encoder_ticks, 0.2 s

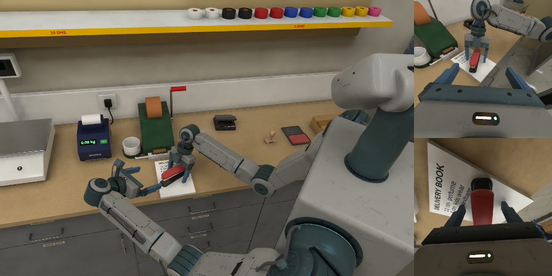R joints 26 4 76 -156 97 103, 637 -208 27, 7 34 -94, -98 20 0, 84. L joints 35 -8 66 60 -102 100, 641 -25 177, -17 -89 -42, -98 18 3, 110. Torso joints 912. Camera 142 498 1010, 34 -67 -66, -86 -51 7
2340,2096,2907,272,3152,3224,84,2449,1957,2803,2730,889,3183,110,912

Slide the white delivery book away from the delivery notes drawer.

2318,2109,2926,276,3156,3222,84,2450,1956,2801,2728,889,3183,110,911
